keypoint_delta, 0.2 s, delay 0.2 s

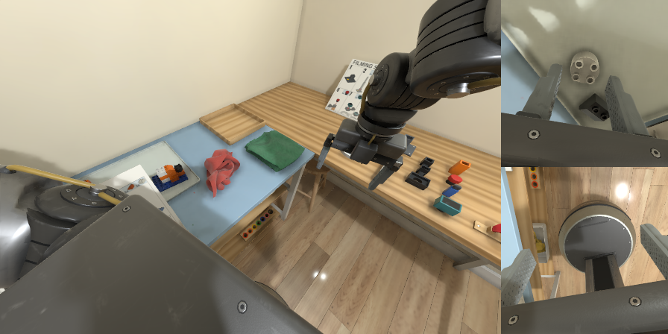R 228 307 257, 0 100 0, 84 0 -54, 110. L -676 522 161, 0 100 0, 100 0 1, 46. Base. Camera 570, 0 74 67, 100 0 0

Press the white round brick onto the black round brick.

R500500500 L501522502 B500500500
